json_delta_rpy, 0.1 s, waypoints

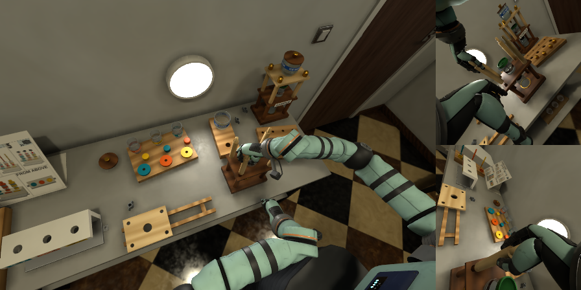R 557 -10 320, 0 -1 -100, 90 43 0, 14, tips 13 25 104, 20 51 105, 5 52 105. L 376 31 273, 0 0 -100, -94 34 0, 60, tips 13 11 103, 13 -87 105, 5 -37 63. Base. Camera 390 287 965, 37 -34 -87, -58 -81 7

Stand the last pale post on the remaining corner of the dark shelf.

{"right": {"position": {"x": 0.3, "y": 0.0, "z": -3.6}, "rotation": {"roll": 0.2, "pitch": 0.3, "yaw": -0.5}, "grip": 0.01, "thumb": {"thumb_x": 1.3, "thumb_y": 14.5, "thumb_z": -4.7}, "index": {"index_x": -1.5, "index_y": -7.6, "index_z": -2.7}, "middle": {"middle_x": 0.9, "middle_y": -6.8, "middle_z": -3.0}}, "left": {"position": {"x": 0.0, "y": -0.3, "z": 0.0}, "rotation": {"roll": 0.1, "pitch": 0.0, "yaw": 0.0}, "grip": 0.75, "thumb": {"thumb_x": 0.0, "thumb_y": 0.2, "thumb_z": 0.2}, "index": {"index_x": -0.1, "index_y": -2.2, "index_z": -0.9}, "middle": {"middle_x": 0.0, "middle_y": 0.2, "middle_z": 0.1}}}
